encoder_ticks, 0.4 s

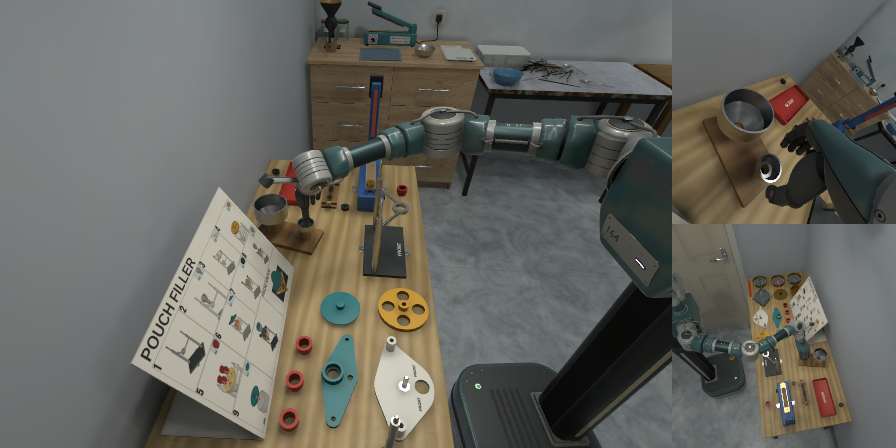R joints 83 29 -89 52 -129 94 -75, 699 -312 116, 0 -1 -100, 15 -99 1, 59, tips 15 9 125, 21 83 125, 4 84 125, -13 86 122, -27 88 109. Torso joints 632. Base. Camera 639 461 734, -3 -76 -65, -100 3 0
2995,2378,1030,2638,575,3120,1197,59,15,9,125,21,83,125,4,84,125,-13,86,122,-27,88,109,632,0,0,2048

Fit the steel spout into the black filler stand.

2965,2366,1023,2609,569,3083,1204,62,15,8,125,21,85,125,4,86,125,-13,86,122,-28,88,109,632,0,0,2048
